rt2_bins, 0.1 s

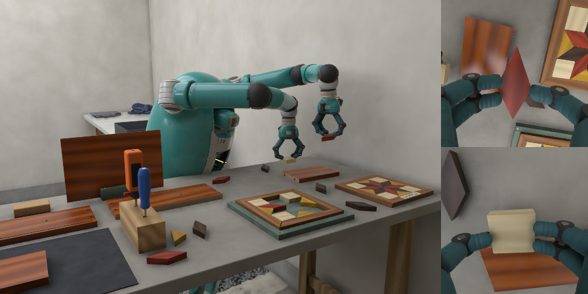R 382 125 56, 2 0 -100, 61 79 1, 44, tips 0 -33 131, 12 28 131, -12 28 131. L 564 74 180, 4 11 -99, 93 -38 -1, 29, tips 0 25 130, 12 -21 131, -12 -21 131. Base. Camera 923 -1303 432, -51 83 -21, 85 52 -1

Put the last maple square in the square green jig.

0 131 110 135 127 128 129 196 128 129 128 128 128 128 128 127 128 128 128 128 128 128 128 227 128 128 128 128 128 128 128 128 128 128 128 128
